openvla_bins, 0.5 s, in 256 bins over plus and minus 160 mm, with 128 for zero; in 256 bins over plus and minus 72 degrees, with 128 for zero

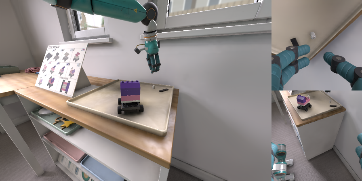R 402 -52 -98, -51 23 83, 78 -28 56, 126, tips 0 -75 146, 12 74 147, -12 74 147. L 94 -121 503, 18 76 63, -28 -57 77, 22, tips 0 20 145, 12 -19 146, -12 -19 146. Base. Head 38 22. Camera 209, 0 -93 -37

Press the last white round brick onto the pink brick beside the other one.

128 128 128 128 128 128 255 128 128 128 128 128 128 128 128 128 140 160 161 99 119 144 44 128 128 128 128 128 128 128 128 128 128 128 128 128 128
